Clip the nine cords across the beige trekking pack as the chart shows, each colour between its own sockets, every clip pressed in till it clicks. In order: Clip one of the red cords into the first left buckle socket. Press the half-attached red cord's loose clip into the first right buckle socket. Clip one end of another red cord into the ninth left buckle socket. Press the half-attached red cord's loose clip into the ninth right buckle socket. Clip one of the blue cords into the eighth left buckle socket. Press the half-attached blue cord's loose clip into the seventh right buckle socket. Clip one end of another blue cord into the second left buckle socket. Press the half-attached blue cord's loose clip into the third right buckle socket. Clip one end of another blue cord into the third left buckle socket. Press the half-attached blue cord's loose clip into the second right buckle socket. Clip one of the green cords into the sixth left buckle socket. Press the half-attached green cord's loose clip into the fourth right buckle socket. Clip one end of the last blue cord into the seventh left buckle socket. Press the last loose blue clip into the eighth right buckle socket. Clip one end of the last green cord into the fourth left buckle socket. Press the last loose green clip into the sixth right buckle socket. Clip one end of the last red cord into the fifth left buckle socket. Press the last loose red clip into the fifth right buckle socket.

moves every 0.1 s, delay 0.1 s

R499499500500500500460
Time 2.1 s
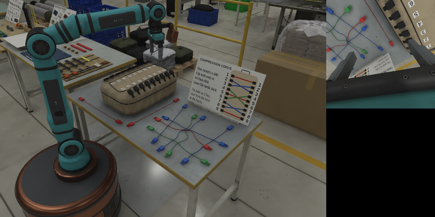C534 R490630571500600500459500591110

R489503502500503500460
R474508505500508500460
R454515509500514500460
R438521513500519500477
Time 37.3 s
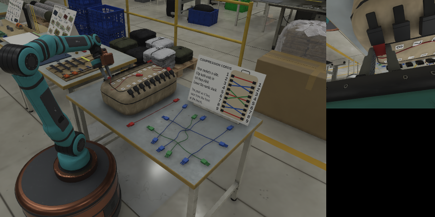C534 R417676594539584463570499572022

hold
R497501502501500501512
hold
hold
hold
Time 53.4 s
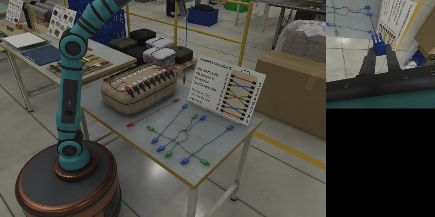C534 R520571563531595507525485596022

R432498565500490509500
R431498562501491506500
R431498557501491504500
R431499551502492502500
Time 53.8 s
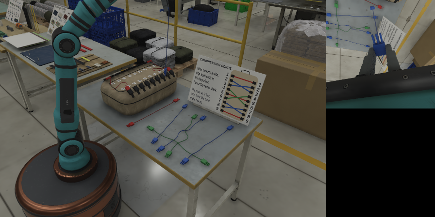C534 R502571580523597509517487598022

R433502544502493502500
R435507538502494501500
R438517532502495501500
R440527526502496501500
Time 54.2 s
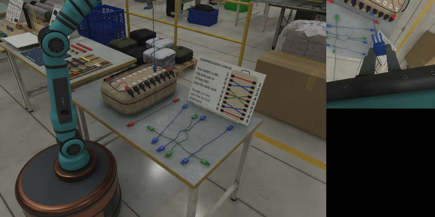C534 R481572594521597511510486599022

R443535521502496502500
R445539517501497503500
R444536515500498505500
R441531514499499506500
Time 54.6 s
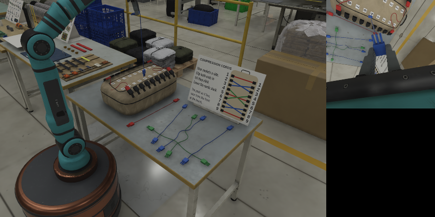C534 R462584601518597513506486599022

R436521512498501508500
R433514507496503508500
R437515498494506507500
R445522488492510504500
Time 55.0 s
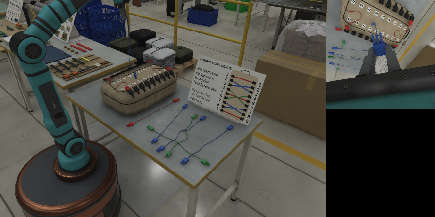C534 R445590604512599510508489599022

R456534477491516500500
R465545468491520496500
R474559460490524491500
R482569456490527487500
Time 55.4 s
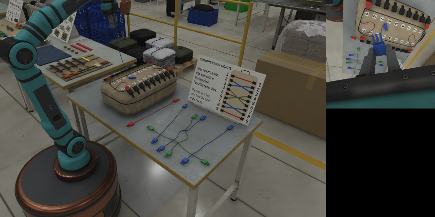C534 R431601598513599499525498597022

R489579459489528484500
R495585466489528482500
R500588479489526482500
R502589492490523482500
